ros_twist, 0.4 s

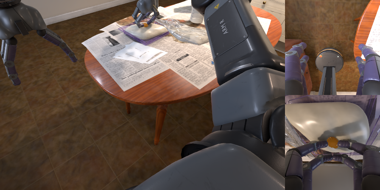R 831 -630 55, 40 -9 -91, 8 99 -7, 24, tips 22 -20 157, 22 23 156, -22 8 157, -22 -8 157. L 615 -48 159, 0 0 -100, 0 -100 0, 151, tips 22 88 176, 22 -88 176, -22 -88 176, -22 88 176. Camera 111 -48 471, 51 -41 -76, -62 -78 0

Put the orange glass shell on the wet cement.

right_twist: {linear: {x: 0.000, y: 0.000, z: 0.000}, angular: {x: 0.00, y: 0.00, z: 0.00}}
right_gripper: {position: 0.039}
right_thumb: {thumb_x: 0.000, thumb_y: -0.017, thumb_z: -0.001}
right_index: {index_x: 0.000, index_y: 0.019, index_z: 0.003}
right_middle: {middle_x: 0.000, middle_y: 0.035, middle_z: 0.001}
right_ring: {ring_x: 0.000, ring_y: -0.032, ring_z: 0.000}
left_twist: {linear: {x: 0.000, y: 0.000, z: 0.000}, angular: {x: 0.00, y: 0.00, z: 0.00}}
left_gripper: {position: 0.151}
left_thumb: {thumb_x: 0.000, thumb_y: 0.000, thumb_z: 0.000}
left_index: {index_x: 0.000, index_y: 0.000, index_z: 0.000}
left_middle: {middle_x: 0.000, middle_y: 0.000, middle_z: 0.000}
left_ring: {ring_x: 0.000, ring_y: 0.000, ring_z: 0.000}
